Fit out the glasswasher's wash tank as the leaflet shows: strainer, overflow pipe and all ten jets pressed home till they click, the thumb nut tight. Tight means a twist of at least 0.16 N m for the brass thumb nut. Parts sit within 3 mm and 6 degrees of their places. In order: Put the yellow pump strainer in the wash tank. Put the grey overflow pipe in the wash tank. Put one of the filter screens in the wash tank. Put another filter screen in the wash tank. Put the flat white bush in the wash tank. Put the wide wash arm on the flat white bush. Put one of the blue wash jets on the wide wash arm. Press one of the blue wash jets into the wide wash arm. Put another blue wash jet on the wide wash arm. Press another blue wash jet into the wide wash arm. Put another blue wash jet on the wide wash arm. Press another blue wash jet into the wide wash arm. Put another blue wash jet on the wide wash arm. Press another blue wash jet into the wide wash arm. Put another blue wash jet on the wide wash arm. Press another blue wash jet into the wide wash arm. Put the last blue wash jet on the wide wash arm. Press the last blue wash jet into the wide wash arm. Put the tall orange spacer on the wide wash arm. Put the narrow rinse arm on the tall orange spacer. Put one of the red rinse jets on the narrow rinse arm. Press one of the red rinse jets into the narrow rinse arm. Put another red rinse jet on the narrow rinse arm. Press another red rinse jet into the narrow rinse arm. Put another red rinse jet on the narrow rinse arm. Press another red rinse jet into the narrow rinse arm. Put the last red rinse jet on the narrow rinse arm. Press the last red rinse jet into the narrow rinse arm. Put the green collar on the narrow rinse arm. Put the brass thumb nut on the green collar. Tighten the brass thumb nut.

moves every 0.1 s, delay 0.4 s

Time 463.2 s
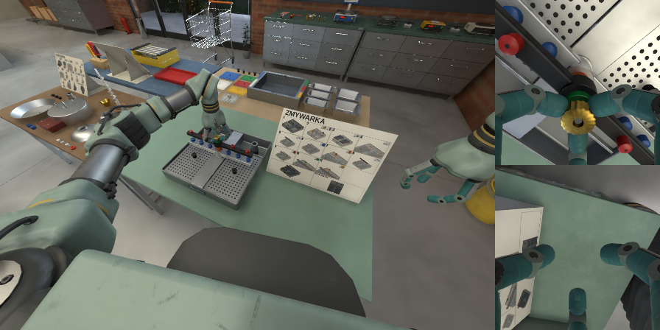C551 R615593309500600500434500424048t500468647i528516647m472516647e645540245 L469624387501600500437500422021t500519632i516491631m484491632e423570332

L499497498500555500500
L499497498500555500500
L499497498500555500500
L499497498500555500500
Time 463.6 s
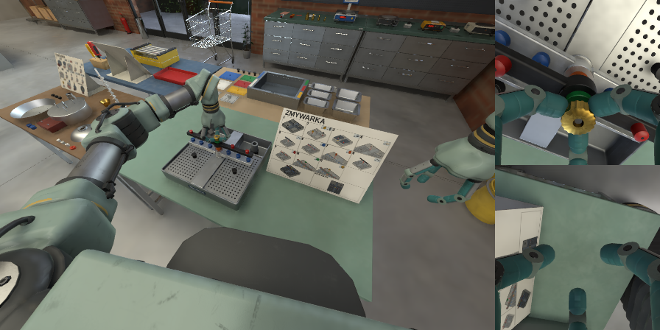C551 R615593309500600500435500424048t500468647i528516647m472516647e645540245 L469624387501600500407500463021t500519632i515491631m484492632e422567333

L499496498501555500500
L499497498501555500500
L499497498501555500500
L499497498500554500500
